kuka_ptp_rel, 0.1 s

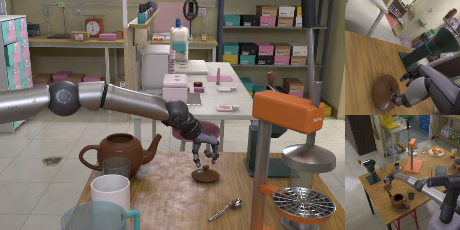R joints 102 -12 -20 30 -141 37 155, 734 -57 53, 5 1 -100, 96 28 5, 23, tips 12 14 104, 13 63 105, 5 36 63, -8 34 55. Torso joints 610. Camera 478 -1107 548, 14 94 -31, 99 -14 1

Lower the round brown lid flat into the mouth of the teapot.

PTP_REL {A1 -0.22, A2 -0.04, A3 -0.05, A4 0.03, A5 0.14, A6 -0.24, A7 -0.10}
GRIP(17.1)
SET_thumb({thumb_x 0.0, thumb_y 1.6, thumb_z 0.0})
SET_index({index_x 0.0, index_y -1.7, index_z 0.0})
